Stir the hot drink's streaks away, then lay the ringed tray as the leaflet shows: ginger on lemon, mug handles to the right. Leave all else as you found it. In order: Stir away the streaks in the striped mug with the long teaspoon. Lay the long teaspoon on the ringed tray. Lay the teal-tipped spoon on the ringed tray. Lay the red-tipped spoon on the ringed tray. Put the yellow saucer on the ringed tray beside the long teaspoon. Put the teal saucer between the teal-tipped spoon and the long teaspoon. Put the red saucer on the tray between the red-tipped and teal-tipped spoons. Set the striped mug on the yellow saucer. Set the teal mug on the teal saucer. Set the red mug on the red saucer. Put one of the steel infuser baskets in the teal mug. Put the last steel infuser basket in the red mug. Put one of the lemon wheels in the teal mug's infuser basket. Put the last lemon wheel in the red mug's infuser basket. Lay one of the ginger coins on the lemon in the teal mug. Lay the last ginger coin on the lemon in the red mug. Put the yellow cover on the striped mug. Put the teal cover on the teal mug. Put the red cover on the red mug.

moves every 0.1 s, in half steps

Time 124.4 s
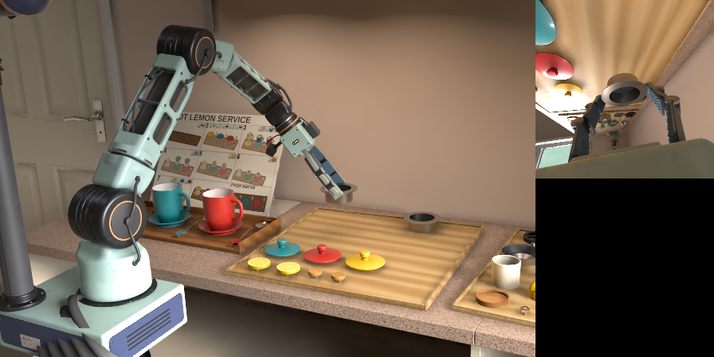C516 R532617655558581492515500599089e456525589

R401484532500494500500e465484499
R401484532500494500500e463484500
R396482532498494501500
R399480533498494501500
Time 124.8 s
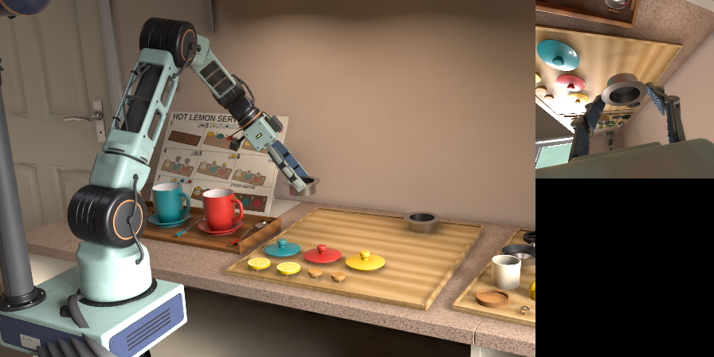C516 R510613662559581494510500599089e448521589

R399482533500494500500
R398482531500494500500
R398482531500494500500
R399482533501494502500
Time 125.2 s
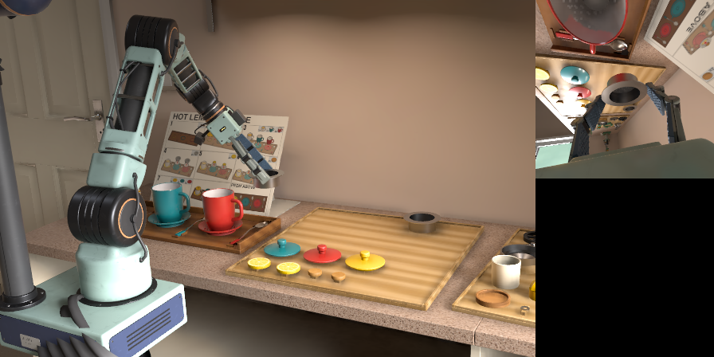C516 R488609670559581497505500600089e440520591

R399484533501494502500
R396484532498494501500
R396484532498494501500
R399482533500494500500
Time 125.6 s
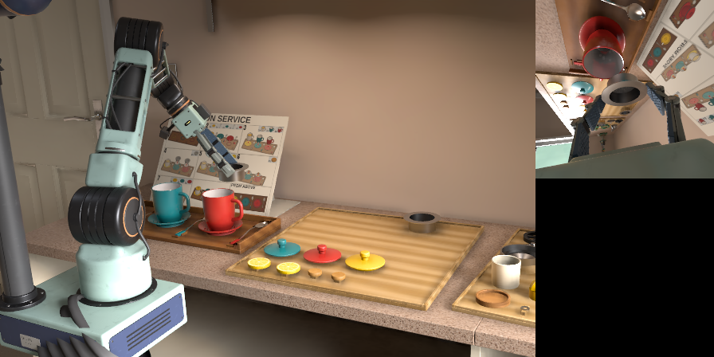C516 R465605677559581499501500600089e433521595

R401482532500494500500
R401486532500494500500
R404498530500494500500
R412512528500494500500
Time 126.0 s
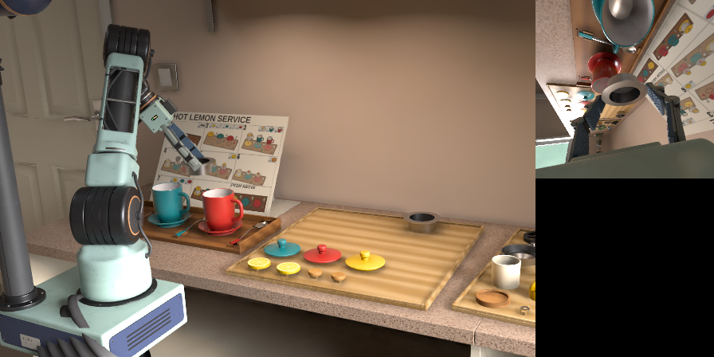C516 R443603684559581502497500600089e425525601

R442530520
R469540511
R490530503503498501500
R498514501
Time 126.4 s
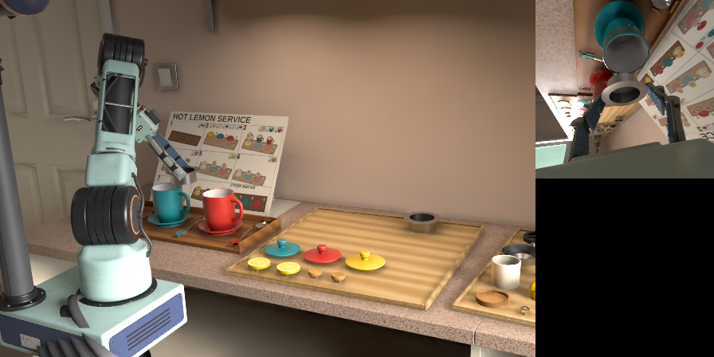C516 R435610687559581503495500600089e421529605

R502502499500500500500
hold
R500502500
hold
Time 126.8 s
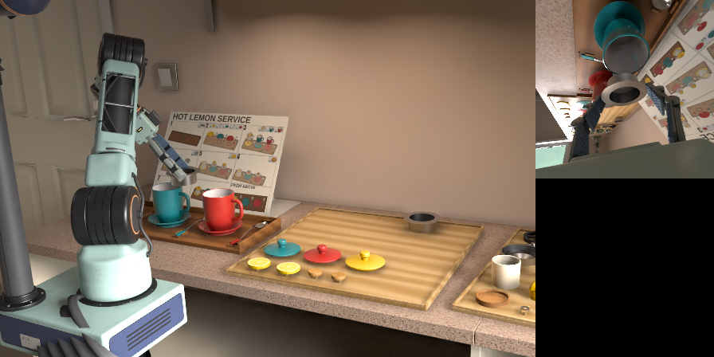C516 R435610687559581503495500600089e421529605

hold
hold
R484496505
R469496511
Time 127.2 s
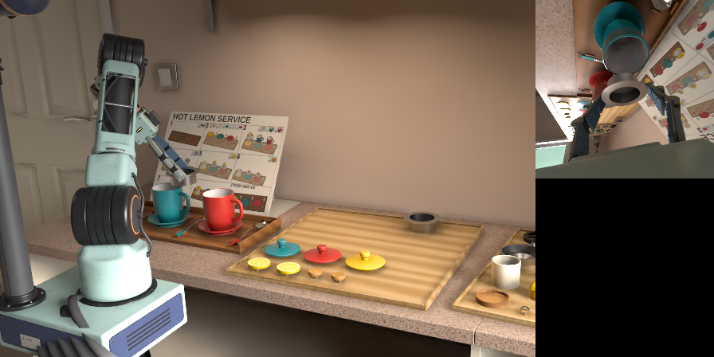C516 R434610688559581503495500600089e420529606

R452498516
R444502519
R453518515
R473534509
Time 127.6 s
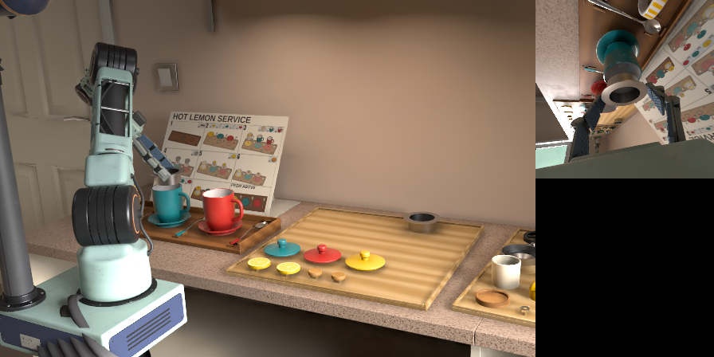C516 R423611691559581503495500600089e415534610

R490542503e504516514
R498540501
R500532500
R500522500
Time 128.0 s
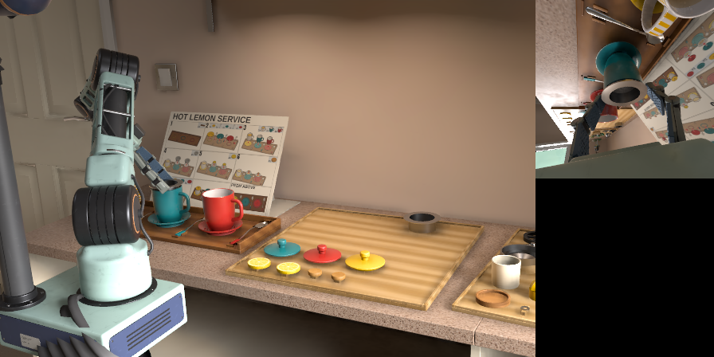C516 R422619692559581503495500600089e415537613

R500512500
hold
hold
R502504499498500501514
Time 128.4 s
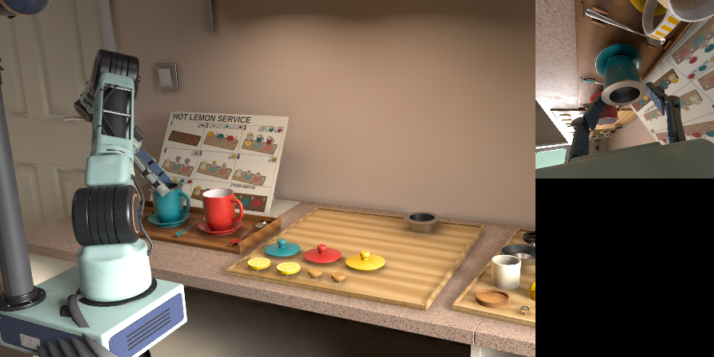C516 R422621692559581503495500600089e415538613

hold
hold
R500498500
hold
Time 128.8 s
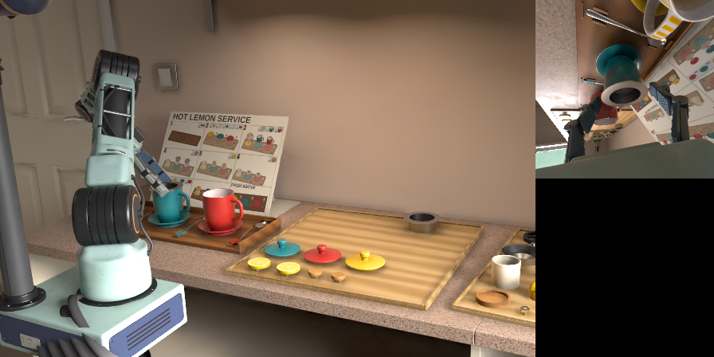C516 R422621692559581503495500600104e415538613

hold
hold
R502484499
R508466498
